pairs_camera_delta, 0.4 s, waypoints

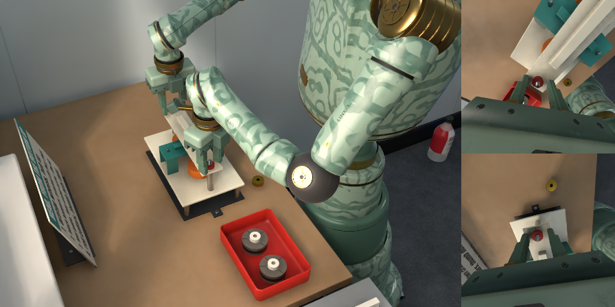R -142 -116 1446, 0 72 69, 90 -30 31, 38. L -45 21 1304, 0 72 69, 64 -53 55, 38. Base. Camera 1059, 0 -72 -69

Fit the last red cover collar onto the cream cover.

R: position x=+1 y=-30 z=-10 rotation rx=+0.0 ry=+0.0 rz=+0.0 grip=+6 | L: position x=+10 y=-25 z=-16 rotation rx=-0.5 ry=-0.9 rz=-0.9 grip=+6 | base forward=+0 left=+0 turn_left=+0.0
